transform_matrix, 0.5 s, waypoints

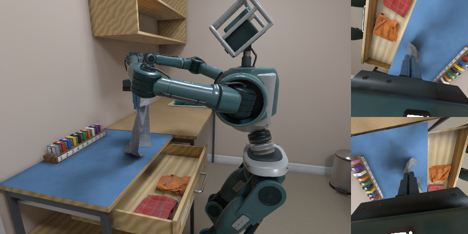R 551 -181 1087, 8 0 -100, -99 -8 -8, 2. L 497 80 1086, 4 -1 -100, 98 19 4, 2. Base. Camera 56 956 1303, 27 -92 -27, -96 -28 -2
right matrix: 0.077 -0.994 0.080 0.551 -0.997 -0.077 -0.002 -0.181 0.008 -0.080 -0.997 1.087; gripper: 0.002
left matrix: -0.194 0.980 0.039 0.497 0.981 0.195 -0.009 0.080 -0.017 0.037 -0.999 1.086; gripper: 0.002
base: 0.000 0.000 0.000

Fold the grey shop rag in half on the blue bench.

right matrix: 0.000 -1.000 0.016 0.495 -1.000 0.000 0.004 -0.148 -0.004 -0.016 -1.000 1.118; gripper: 0.000
left matrix: -0.034 0.999 0.005 0.482 0.999 0.034 -0.008 0.120 -0.008 0.005 -1.000 1.121; gripper: 0.000
